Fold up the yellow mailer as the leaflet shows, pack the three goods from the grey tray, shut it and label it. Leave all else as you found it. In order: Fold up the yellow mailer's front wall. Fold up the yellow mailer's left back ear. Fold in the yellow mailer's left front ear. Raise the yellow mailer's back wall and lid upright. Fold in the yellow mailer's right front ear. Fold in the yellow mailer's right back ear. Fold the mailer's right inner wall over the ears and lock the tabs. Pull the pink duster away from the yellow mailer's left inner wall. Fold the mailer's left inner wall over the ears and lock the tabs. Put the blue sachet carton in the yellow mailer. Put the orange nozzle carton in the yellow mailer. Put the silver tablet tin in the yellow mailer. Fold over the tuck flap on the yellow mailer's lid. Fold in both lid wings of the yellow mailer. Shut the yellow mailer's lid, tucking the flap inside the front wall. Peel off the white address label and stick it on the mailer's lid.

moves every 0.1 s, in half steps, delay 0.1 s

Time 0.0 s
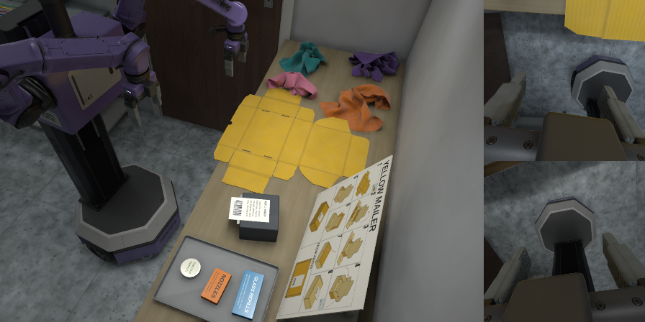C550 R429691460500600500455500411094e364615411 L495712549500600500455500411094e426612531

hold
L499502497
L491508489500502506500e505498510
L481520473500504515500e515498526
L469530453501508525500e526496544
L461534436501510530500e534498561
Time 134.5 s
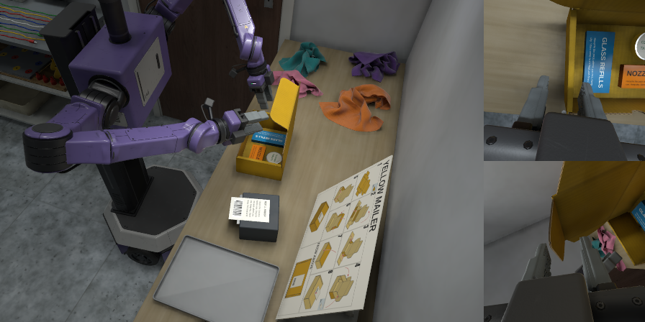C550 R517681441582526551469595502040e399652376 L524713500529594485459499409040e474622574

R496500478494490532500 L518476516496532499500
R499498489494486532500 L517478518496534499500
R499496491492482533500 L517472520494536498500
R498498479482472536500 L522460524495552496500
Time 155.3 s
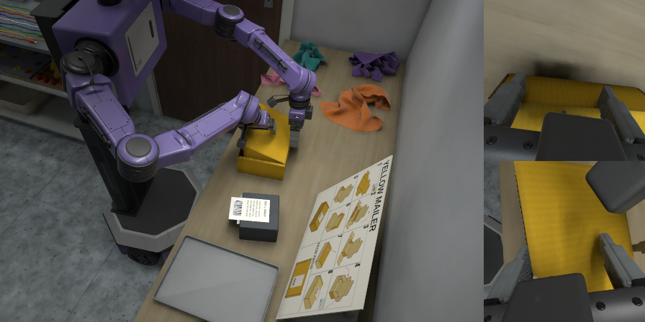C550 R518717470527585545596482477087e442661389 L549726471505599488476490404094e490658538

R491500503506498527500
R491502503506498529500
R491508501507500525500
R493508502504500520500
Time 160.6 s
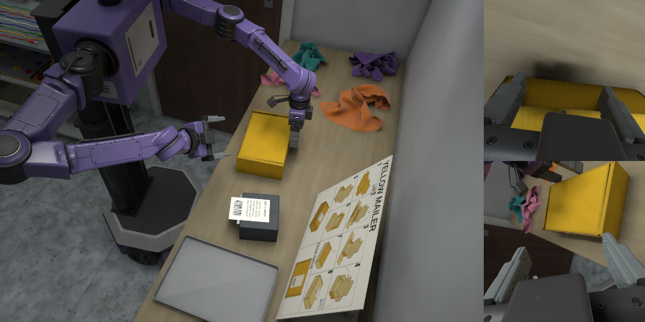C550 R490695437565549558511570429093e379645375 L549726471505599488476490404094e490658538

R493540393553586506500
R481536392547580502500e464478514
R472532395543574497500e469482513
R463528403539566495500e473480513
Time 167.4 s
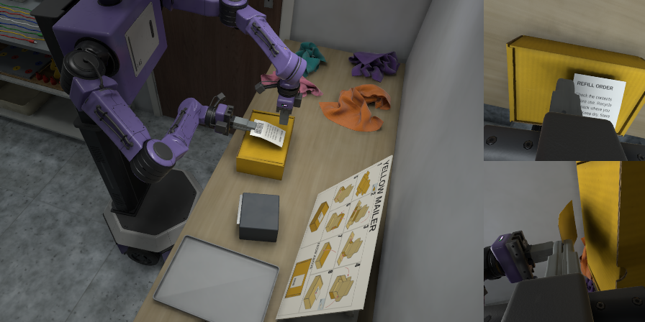C550 R513711466597509477491600501000e445678400 L536712472500600500476500403000e493650545

R491538501 L477516440
R493528502 L482530457
R494522500 L489544476e483530467
L495548490e488528484
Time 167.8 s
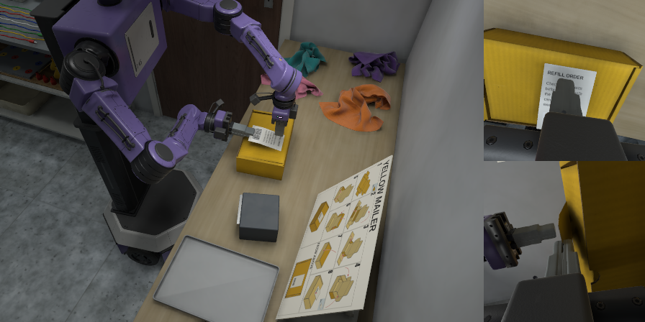C550 R512718466597509477492600502000e445680402 L532717462500600500476500403000e488652533

R499506502 L499542497e492526491
L500530500
L499520502
hold
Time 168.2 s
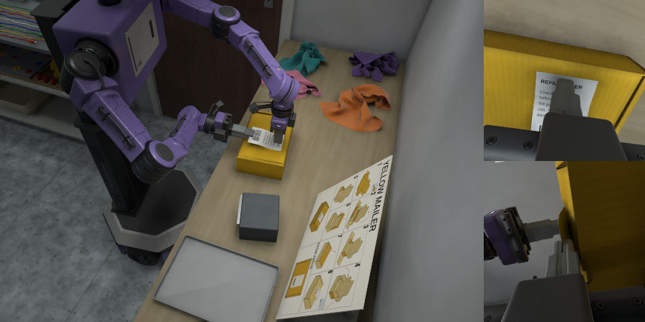C550 R512719466597509477491600502000e445681402 L532722461500600500476500403000e487656531

hold
hold
R498496499500500500516
R498492499
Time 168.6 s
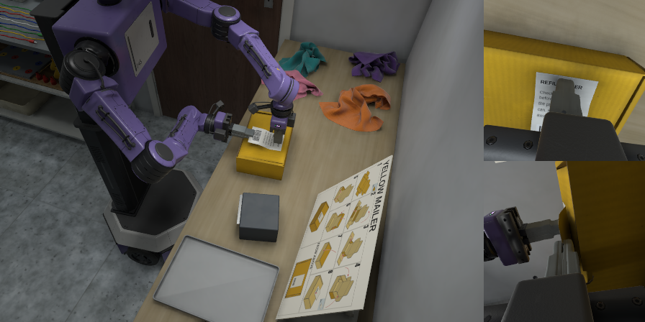C550 R512719466597509477491600502000e445681402 L532722461501600500476500403000e487656532

R498490499 L500508500
R496496501
R487496502e493506496
R478496504e490510497
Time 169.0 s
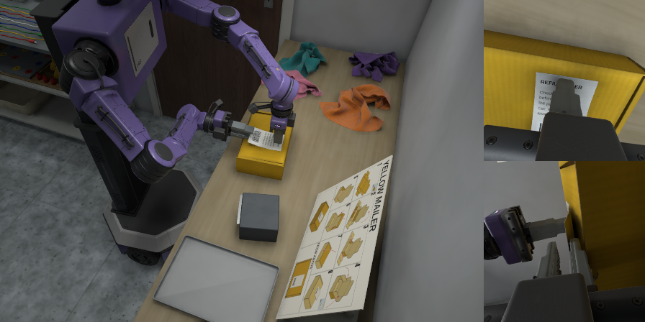C550 R511717466597509477492600502016e445680402 L532722461501600500476500403000e487656531

R466498508e488514498
R456498507 L500506500
R444500491 L498498499
R440500465 L493488502
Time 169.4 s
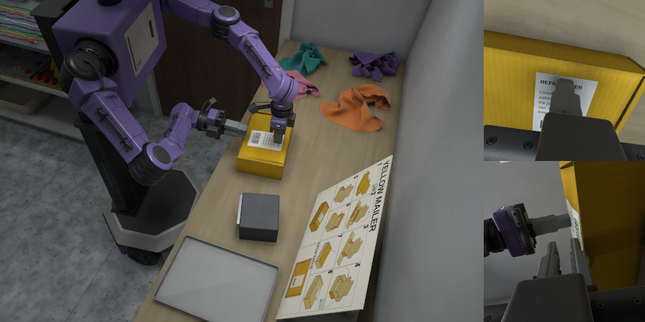C550 R505717467597509477491600502016e443682402 L532722461501600500476500403000e487656531

R447500429500502500500 L469482507
R459498403 L445480515
R470498386 L441494515
R476498380e420436421 L458510514
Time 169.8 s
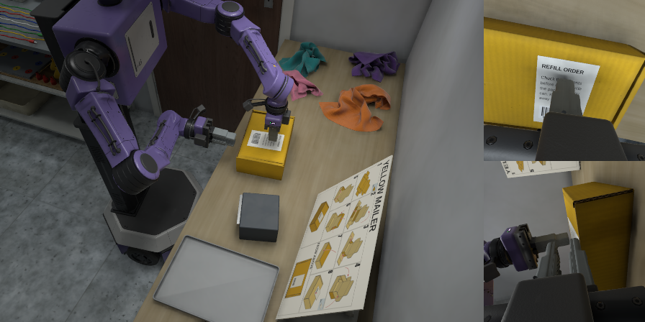C550 R495717452597509477491600502016e433676389 L525720463501600500476500403000e491653539

R480498376 L479524506
R480498375 L493526502e498520499
R480498376 L498518499e497516497
R479498385 L498508499
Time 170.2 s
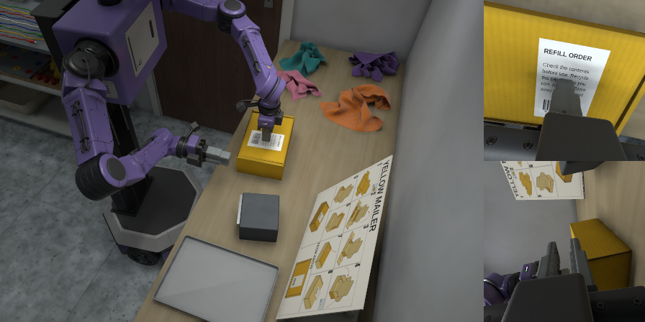C550 R492716433597509477491600502016e421667379 L523723464501600500476500403000e492655541

R487500421 L497498501
L493488502
R500500492 L470482508
L450480514
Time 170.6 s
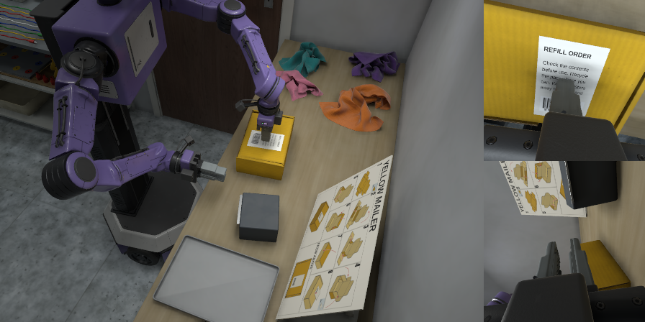C550 R490716420597509477491600502016e408659374 L521721464501600500476500403000e492654542

L445494516e511496531
L459510512
R500500500 L480522504
L494526500
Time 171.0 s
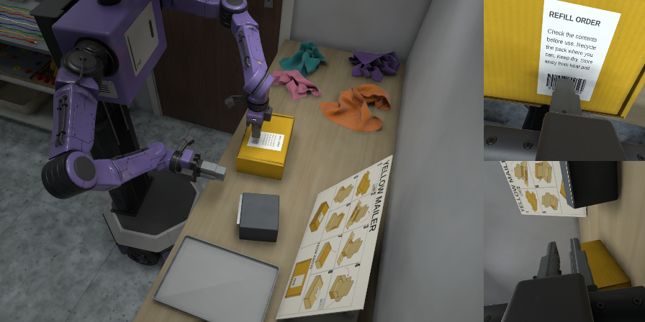C550 R490716420597509477491600502016e408659374 L513722466501600500476500403000e494654547

L500518500
hold
L500496500
L500484500
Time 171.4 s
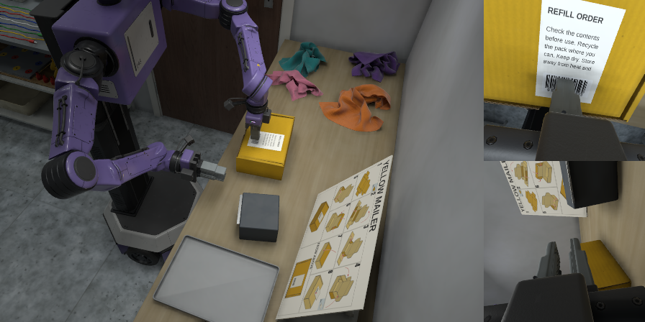C550 R490716420597509477491600502016e408659374 L513723466501600500476500403000e493654546

L500480500
hold
hold
hold
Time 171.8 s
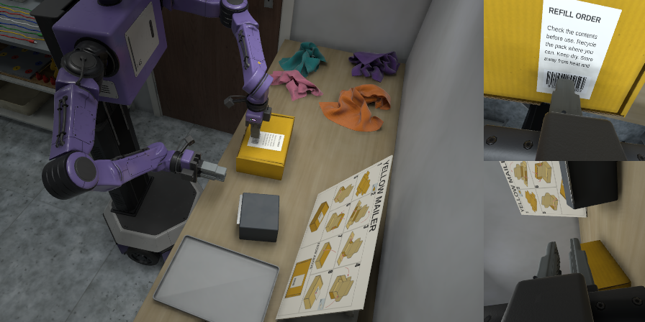C550 R490716420597509477491600502016e408659374 L513720466500600500476500403000e494653547

hold
R500500500500500500534 L502474507500500500540
L504448520500500500540e509474526
L512424556500500500540e516466557
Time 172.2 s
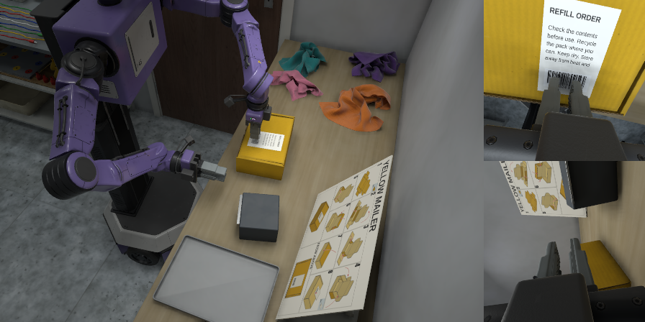C550 R490716420597509477491600502031e408659374 L513718466500600500476500403030e494652547

L518424591499500502530e517464593
L524430625e515462622
L527442642e504468635
Re504500501 L527448651e491474637
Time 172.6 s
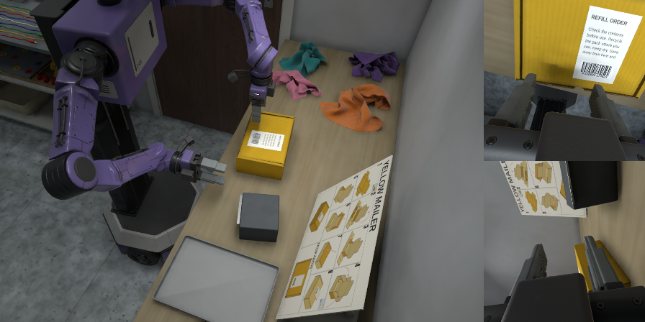C550 R490716420597509477491600502050e408659374 L517704485500600499476499403070e497644567

R500500500 L527452649502500501500e480474632
L524460631e477484610
L519466606
L512478564
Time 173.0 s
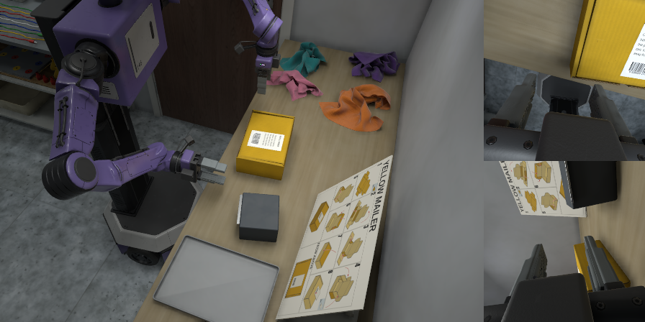C550 R490716420597509477491600502050e408659374 L521696509501600499476499403070e493641588

L505492531
hold
hold
hold
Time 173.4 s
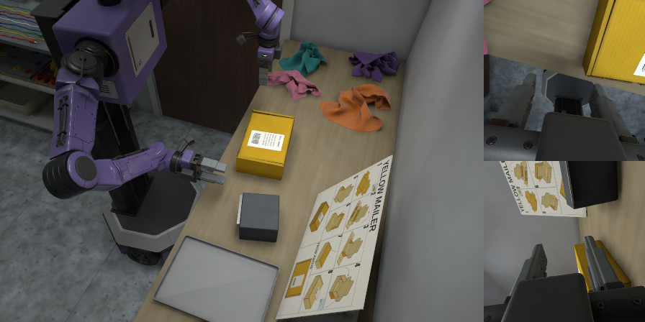C550 R490716420597509477491600502050e408659374 L522695513500600500476500403070e492640591

hold
hold
hold
hold
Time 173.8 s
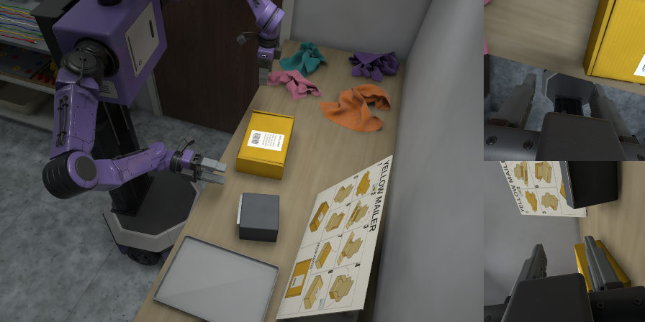C550 R490716420597509477491600502050e408659374 L522695513500600500476500403070e492640591

L500500500
hold
hold
hold
